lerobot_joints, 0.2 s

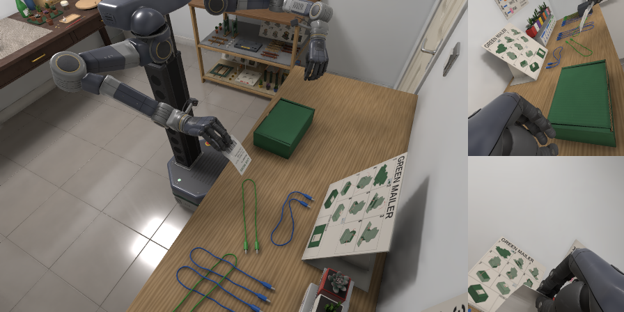R joints 102 96 -121 117 110 36 -25, 482 -399 213, 82 -2 -58, 58 -2 82, 0, tips 14 39 123, 20 50 125, 5 52 125, -12 45 121, -28 49 109. L joints 37 83 -77 70 107 -66 -28, 573 89 174, -10 -18 -98, -51 85 -10, 5, tips 15 -35 124, 21 -56 126, 4 -55 125, -13 -55 122, -28 -57 109. Torso joints 630. Base. Camera 803 -881 848, -34 54 -77, 88 48 -5
{"right_j1.pos": 102.3, "right_j2.pos": 95.6, "right_j3.pos": -121.5, "right_j4.pos": 116.7, "right_j5.pos": 109.5, "right_j6.pos": 36.1, "right_j7.pos": -24.7, "right_grip.pos": 0, "right_thumb_x.pos": 14.5, "right_thumb_y.pos": 39.3, "right_thumb_z.pos": 123.4, "right_index_x.pos": 20.5, "right_index_y.pos": 49.7, "right_index_z.pos": 125.4, "right_middle_x.pos": 4.6, "right_middle_y.pos": 52.0, "right_middle_z.pos": 124.8, "right_ring_x.pos": -12.4, "right_ring_y.pos": 45.5, "right_ring_z.pos": 121.3, "right_little_x.pos": -27.6, "right_little_y.pos": 48.8, "right_little_z.pos": 109.0, "left_j1.pos": 36.8, "left_j2.pos": 82.8, "left_j3.pos": -77.0, "left_j4.pos": 70.5, "left_j5.pos": 107.4, "left_j6.pos": -65.9, "left_j7.pos": -28.3, "left_grip.pos": 6, "left_thumb_x.pos": 15.1, "left_thumb_y.pos": -34.9, "left_thumb_z.pos": 124.4, "left_index_x.pos": 20.8, "left_index_y.pos": -55.8, "left_index_z.pos": 125.5, "left_middle_x.pos": 3.9, "left_middle_y.pos": -54.7, "left_middle_z.pos": 125.5, "left_ring_x.pos": -12.6, "left_ring_y.pos": -55.2, "left_ring_z.pos": 121.8, "left_little_x.pos": -27.9, "left_little_y.pos": -57.0, "left_little_z.pos": 109.2, "t1.pos": 630.5, "forward.pos": 0.0, "left.pos": 0.0, "turn_left.pos": 0.0}

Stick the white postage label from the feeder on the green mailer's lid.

{"right_j1.pos": 95.7, "right_j2.pos": 93.6, "right_j3.pos": -122.9, "right_j4.pos": 122.5, "right_j5.pos": 122.9, "right_j6.pos": 44.0, "right_j7.pos": -41.0, "right_grip.pos": 0, "right_thumb_x.pos": 15.6, "right_thumb_y.pos": 47.5, "right_thumb_z.pos": 120.5, "right_index_x.pos": 20.8, "right_index_y.pos": 43.6, "right_index_z.pos": 123.3, "right_middle_x.pos": 4.1, "right_middle_y.pos": 49.2, "right_middle_z.pos": 123.4, "right_ring_x.pos": -12.4, "right_ring_y.pos": 46.3, "right_ring_z.pos": 121.3, "right_little_x.pos": -27.5, "right_little_y.pos": 48.7, "right_little_z.pos": 108.7, "left_j1.pos": 31.1, "left_j2.pos": 85.0, "left_j3.pos": -77.9, "left_j4.pos": 66.8, "left_j5.pos": 105.8, "left_j6.pos": -67.8, "left_j7.pos": -35.2, "left_grip.pos": 0, "left_thumb_x.pos": 15.2, "left_thumb_y.pos": -39.9, "left_thumb_z.pos": 124.4, "left_index_x.pos": 20.8, "left_index_y.pos": -50.8, "left_index_z.pos": 125.5, "left_middle_x.pos": 3.9, "left_middle_y.pos": -51.2, "left_middle_z.pos": 125.5, "left_ring_x.pos": -12.6, "left_ring_y.pos": -51.7, "left_ring_z.pos": 121.8, "left_little_x.pos": -27.8, "left_little_y.pos": -53.5, "left_little_z.pos": 109.2, "t1.pos": 630.0, "forward.pos": -0.1, "left.pos": 0.0, "turn_left.pos": 0.0}
